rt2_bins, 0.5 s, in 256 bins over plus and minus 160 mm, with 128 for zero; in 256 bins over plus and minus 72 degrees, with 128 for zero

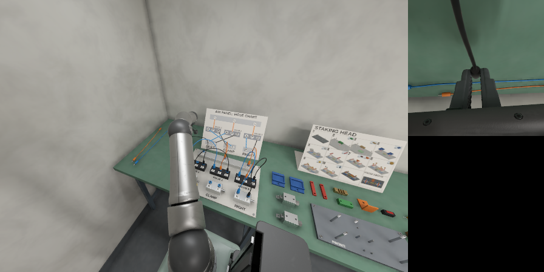R 476 -600 75, 56 6 -82, -12 99 -1, 11. Base. Head -67 39. Camera -33 72 730, 31 -71 -63, -92 -40 0

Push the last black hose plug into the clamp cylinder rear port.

0 113 147 167 121 179 160 255 128 128 128 128 128
